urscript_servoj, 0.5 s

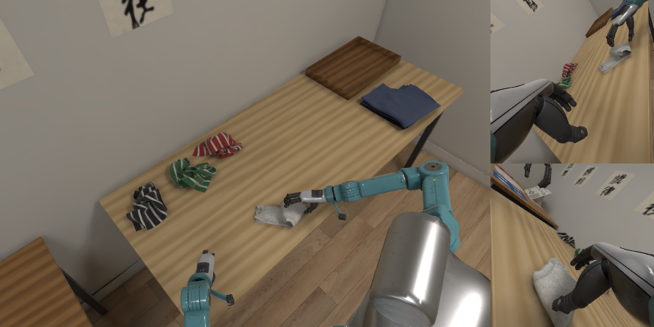R joints 43 74 -58 120 24 -19 46, 513 -250 69, 38 22 -90, 77 46 44, 75, tips 15 2 125, 21 92 125, 4 92 125. L joints 77 51 -59 101 81 -57 -5, 573 175 172, 11 -13 -98, -65 74 -17, 46, tips 15 -17 124, 21 -77 125, 4 -77 125. Torso joints 238. Base. Camera 218 413 1223, 40 -48 -78, -78 -62 -2
servoj([0.7542, 1.2935, -1.0081, 2.0950, 0.4232, -0.3274, 0.8083]) # right
rq_move(55) # right
set_thumb([0.015, 0.002, 0.125]) # right
set_index([0.021, 0.092, 0.125]) # right
set_middle([0.004, 0.092, 0.125]) # right
servoj([1.3414, 0.8928, -1.0347, 1.7707, 1.4205, -0.9983, -0.0844]) # left
rq_move(133) # left
set_thumb([0.015, -0.017, 0.124]) # left
set_index([0.021, -0.077, 0.125]) # left
set_middle([0.004, -0.077, 0.125]) # left
set_torso([0.238])
set_base([0.000, 0.000, 0.0000])

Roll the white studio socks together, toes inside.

servoj([0.4328, 1.2015, -0.7529, 2.0201, 0.0887, -0.1881, 0.9753]) # right
rq_move(31) # right
set_thumb([0.015, -0.003, 0.125]) # right
set_index([0.021, 0.096, 0.125]) # right
set_middle([0.004, 0.096, 0.125]) # right
servoj([1.3419, 0.8924, -1.0352, 1.7702, 1.4196, -0.9989, -0.0840]) # left
rq_move(134) # left
set_thumb([0.015, -0.016, 0.124]) # left
set_index([0.021, -0.078, 0.125]) # left
set_middle([0.004, -0.078, 0.125]) # left
set_base([0.000, 0.000, -0.0001])
